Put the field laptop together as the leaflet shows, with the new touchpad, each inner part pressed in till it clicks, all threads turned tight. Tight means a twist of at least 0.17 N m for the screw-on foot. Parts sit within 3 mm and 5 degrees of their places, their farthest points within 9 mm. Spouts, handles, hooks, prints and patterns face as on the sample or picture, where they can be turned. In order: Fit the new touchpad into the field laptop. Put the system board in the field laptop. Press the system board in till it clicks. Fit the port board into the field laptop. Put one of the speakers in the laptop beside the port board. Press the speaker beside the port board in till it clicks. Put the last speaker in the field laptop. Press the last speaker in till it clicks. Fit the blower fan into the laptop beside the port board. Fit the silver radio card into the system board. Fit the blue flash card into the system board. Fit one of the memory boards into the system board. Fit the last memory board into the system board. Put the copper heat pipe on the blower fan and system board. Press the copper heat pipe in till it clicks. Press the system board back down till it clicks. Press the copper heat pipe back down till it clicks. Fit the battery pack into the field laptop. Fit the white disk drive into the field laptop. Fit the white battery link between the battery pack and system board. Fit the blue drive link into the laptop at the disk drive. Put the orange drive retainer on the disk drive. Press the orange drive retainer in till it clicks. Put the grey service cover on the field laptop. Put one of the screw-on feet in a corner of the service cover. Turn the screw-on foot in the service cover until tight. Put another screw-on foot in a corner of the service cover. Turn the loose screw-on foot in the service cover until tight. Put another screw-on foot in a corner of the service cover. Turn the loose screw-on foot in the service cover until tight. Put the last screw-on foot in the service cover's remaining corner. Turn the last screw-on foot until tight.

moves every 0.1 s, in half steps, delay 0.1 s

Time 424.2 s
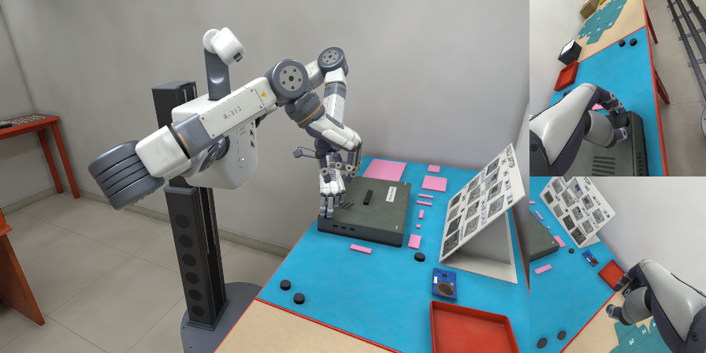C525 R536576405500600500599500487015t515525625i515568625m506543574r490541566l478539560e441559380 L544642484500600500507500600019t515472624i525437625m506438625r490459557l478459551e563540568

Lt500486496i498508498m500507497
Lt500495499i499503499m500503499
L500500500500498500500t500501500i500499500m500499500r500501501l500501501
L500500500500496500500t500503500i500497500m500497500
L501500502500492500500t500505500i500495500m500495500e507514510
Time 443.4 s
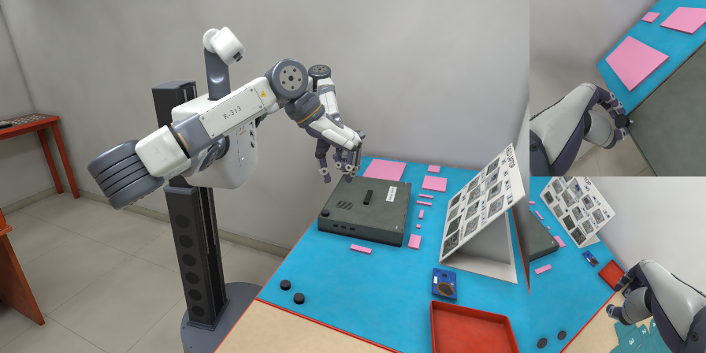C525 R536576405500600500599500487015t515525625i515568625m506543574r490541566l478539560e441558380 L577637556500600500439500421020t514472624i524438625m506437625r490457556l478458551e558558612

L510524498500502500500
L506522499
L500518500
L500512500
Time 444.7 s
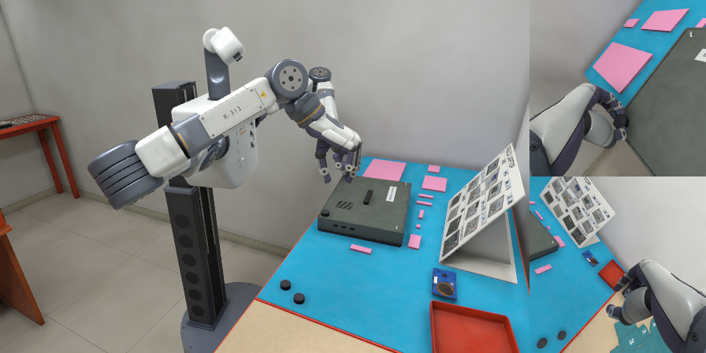C525 R536576405500600500599500487015t515525625i515568625m506543574r490541566l478539560e441558380 L579642556500600501423501437020t514472624i524438626m506436625r490457556l478458551e557561614

L497502499498610501500e409562616
L498502501500614500500
L498502501499612498500
L497502499499604498500
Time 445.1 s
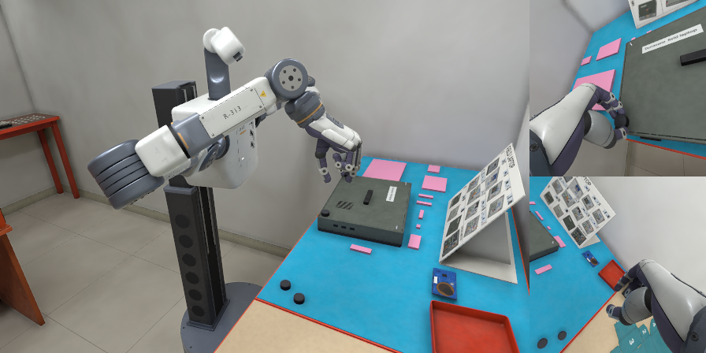C525 R536576405500600500599500487015t515525625i515568625m506543574r490541566l478539560e441558380 L578642556500600501400500501020t515472624i524438626m506437625r490457556l478458551e542570633

L498502501497594499500
L498502501498584501500
L498502501498578501500
L498502501499572498500
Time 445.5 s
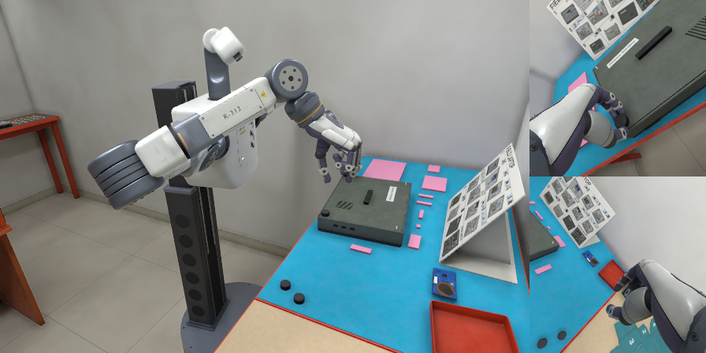C525 R536576405500600500599500487015t515525625i515568625m506543574r490541566l478539560e441558380 L578642556500600501418500558020t515472624i524438626m506436625r490457556l478458551e527574644

L498502501497568499500
L501502502497566499500
L501502502498566501500
L501502502500566500500
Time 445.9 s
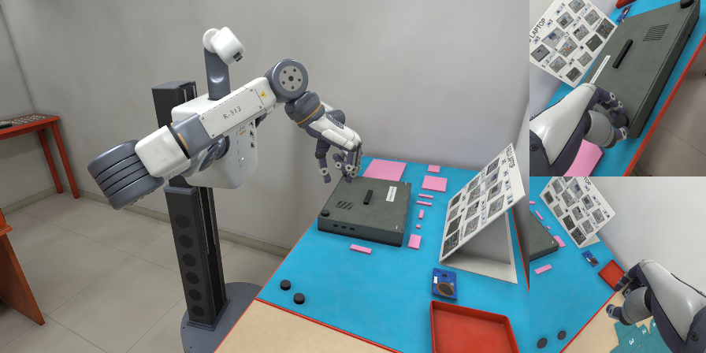C525 R536576405500600500599500487015t515525625i515568625m506543574r490541566l478539560e441558380 L578642556501600500456501590020t515472624i524437626m506437625r490457556l478458551e525575645

L500502500500572500500
L501502502500580500500
L501502502500590500500
L501502502500600500500
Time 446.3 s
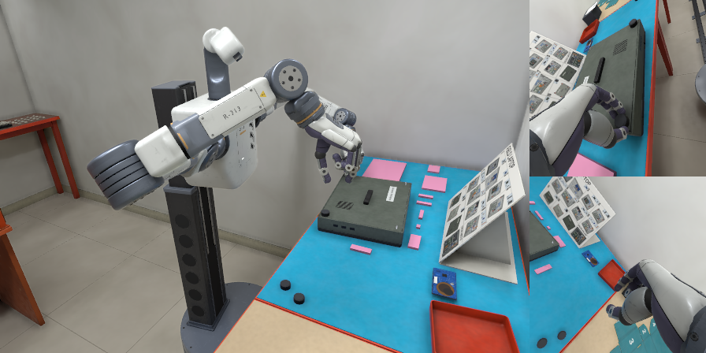C525 R536576405500600500599500487015t515525625i515568625m506543574r490541566l478539560e441558380 L578642556501600500506500600020t515472624i524437626m506436625r490457556l478458551e532574641

L501502502500610500500e577484440
L501502502500618500500
L501500502501618502500
L501502502501620502500t501485496i498512496e577490416
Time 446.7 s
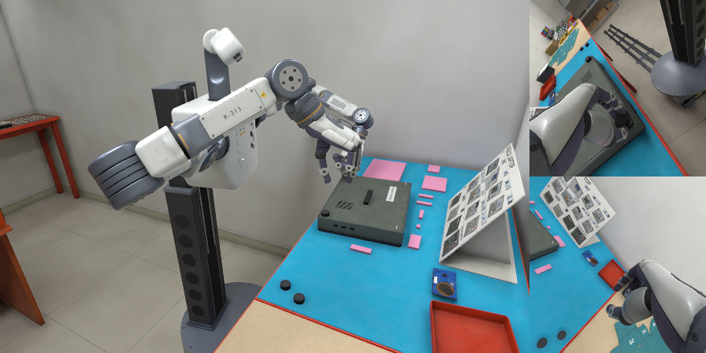C525 R536576405500600500599500487015t515525625i515568625m506543574r490541566l478539560e441559380 L578642556501600499565500576020t515472624i524437626m506436625r490457556l478458551e543572633

L503502501502618499500
L503502501502618499500
L502502499502618499500e551488421
L502502499500618500500e541474425
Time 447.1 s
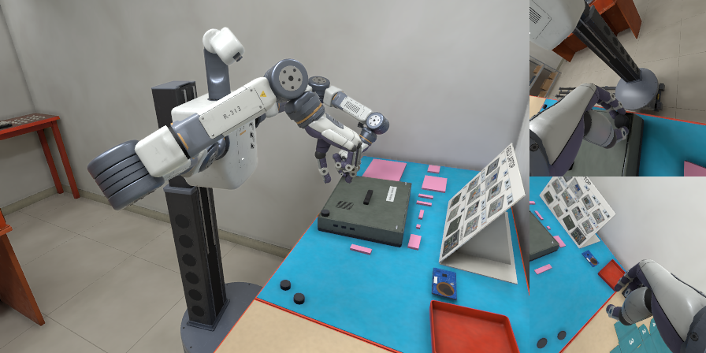C525 R536576405500600500599500487015t515525625i515568625m506543574r490541566l478539560e441558380 L578642556500600499600500508020t514472624i524438626m506436625r490457556l478458551e556570618

L502500499500618500500
L502500499500618500500
L502502499502612499500e516488462
L502502499502576499500
